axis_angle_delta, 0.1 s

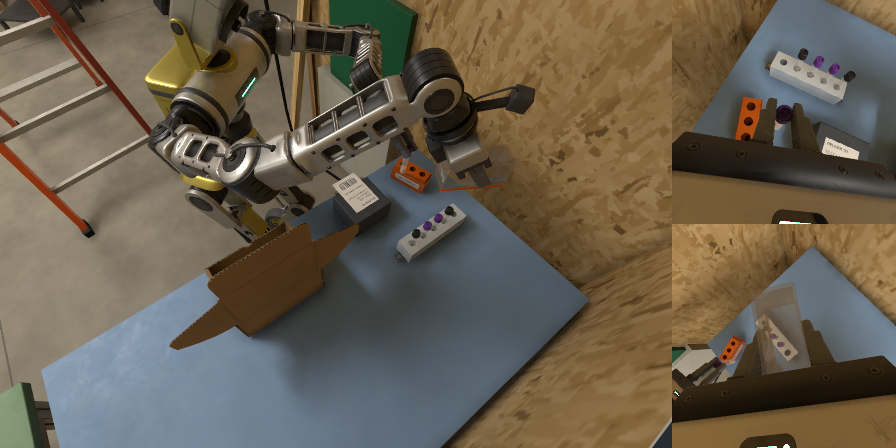R 647 -190 1232, 53 23 -82, 40 -92 0, 44. L 531 13 1031, 68 -28 -68, -39 -92 0, 19. Base. Camera 533 -597 1656, -16 48 -86, 95 30 -1

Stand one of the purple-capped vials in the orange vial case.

right position: 0.0 0.0 0.0; gripper: 3.4
left position: -2.0 0.6 0.0; rotation: 0.05 0.11 0.99 3.3; gripper: 0.0
base: 0.0 0.0 0.0
